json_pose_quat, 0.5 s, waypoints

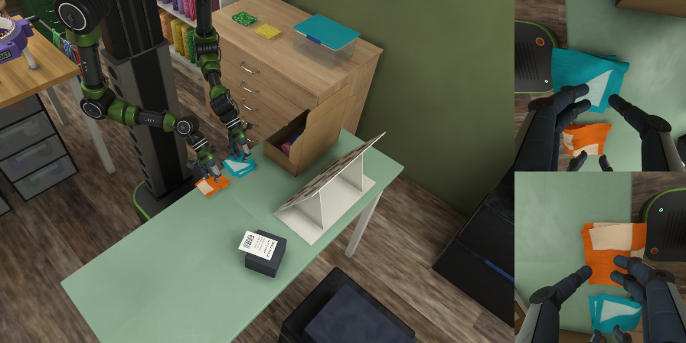R 423 -66 52, 20 4 -98, -98 0 -20, 26, tips 0 -20 146, 12 27 148, -12 21 147. L 422 86 54, 20 -4 -98, 98 0 20, 24, tips 0 20 146, 12 -24 148, -12 -20 147. Base. Camera 1197 -605 1204, -45 46 -77, 70 72 2
{"right": {"position": [0.423, -0.066, 0.052], "rotation": [0.085, -0.705, 0.701, -0.057], "gripper": 0.026, "thumb": [0.000, -0.020, 0.146], "index": [0.012, 0.027, 0.148], "middle": [-0.012, 0.021, 0.147]}, "left": {"position": [0.422, 0.086, 0.054], "rotation": [0.087, 0.704, 0.703, 0.056], "gripper": 0.024, "thumb": [0.000, 0.020, 0.146], "index": [0.012, -0.024, 0.148], "middle": [-0.012, -0.020, 0.147]}, "base": [0.000, 0.000, 0.000]}

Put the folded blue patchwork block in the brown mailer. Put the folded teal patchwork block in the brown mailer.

{"right": {"position": [0.364, -0.063, 0.076], "rotation": [0.178, -0.698, 0.683, -0.126], "gripper": 0.034, "thumb": [0.000, -0.026, 0.146], "index": [0.012, 0.025, 0.146], "middle": [-0.012, 0.024, 0.147]}, "left": {"position": [0.364, 0.086, 0.078], "rotation": [0.185, 0.695, 0.684, 0.125], "gripper": 0.034, "thumb": [0.000, 0.027, 0.146], "index": [0.012, -0.025, 0.147], "middle": [-0.012, -0.025, 0.147]}}
